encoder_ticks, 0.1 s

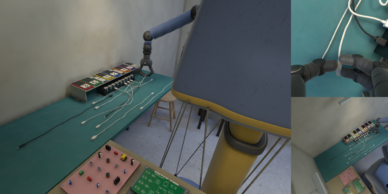R joints 84 67 -112 96 -61 -6 103, 664 -571 50, 1 0 -100, 96 27 2, 3, tips 0 -16 158, 15 8 159, -15 13 159. Torso joints 849. Base. Camera -7 686 629, 40 -77 -49, -87 -49 5
3001,2809,771,3143,1349,1981,3216,3,0,-16,158,15,8,159,-15,13,159,849,0,0,2048

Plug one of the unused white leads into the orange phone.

3025,2800,763,3157,1338,1983,3082,0,0,-5,152,15,-1,155,-15,6,156,852,0,0,2048
